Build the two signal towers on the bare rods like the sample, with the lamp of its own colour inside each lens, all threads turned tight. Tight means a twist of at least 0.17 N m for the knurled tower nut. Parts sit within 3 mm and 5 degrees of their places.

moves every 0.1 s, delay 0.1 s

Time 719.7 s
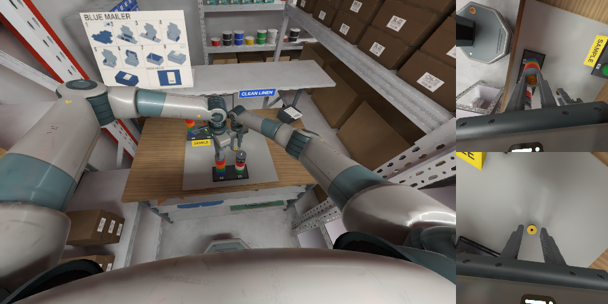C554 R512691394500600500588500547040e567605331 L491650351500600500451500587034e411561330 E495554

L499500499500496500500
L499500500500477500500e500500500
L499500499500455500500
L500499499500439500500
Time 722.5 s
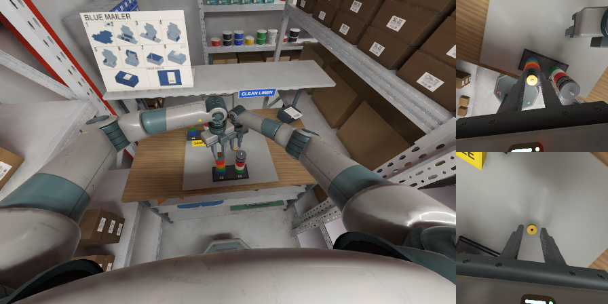C554 R512691395500600500588500547040e567605331 L491649352500600500569500573034e410587324 E495554

L500499498501457500500
L500499499500475500500
L500499498500488500500
hold
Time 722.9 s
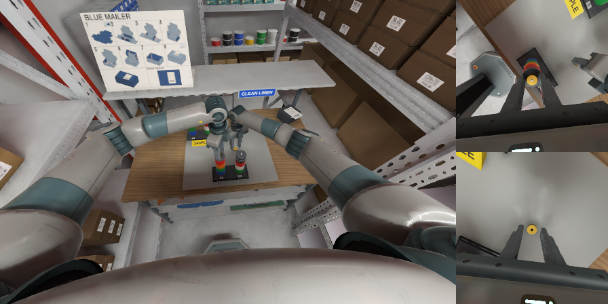C554 R512691395500600500588500547040e567605331 L491649351500600500528500596034e411590323 E495554

L500499499
hold
L499499499500500500480
hold
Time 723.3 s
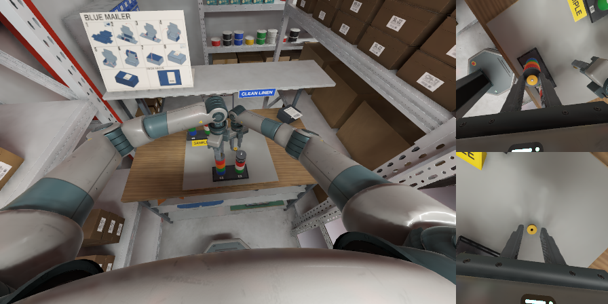C554 R512691395500600500588500547040e567605331 L491650351500600500526500596027e411591323 E495554

L500499499
hold
L500499498500504500500
L500499498500522500500
L500499498500544500500e498484506
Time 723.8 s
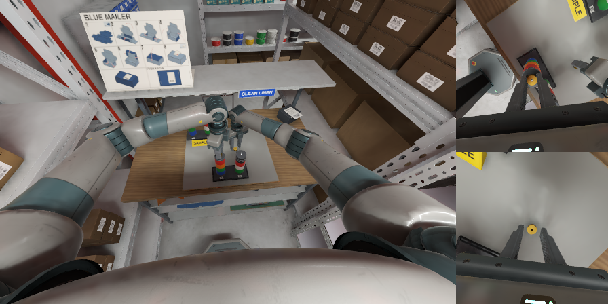C554 R512691395500600500588500547040e567605331 L491650351500600500527500596022e411590323 E495554

L500499499500560500500
L500499499500567500500
L500499499500569500500
L500499499500570500500
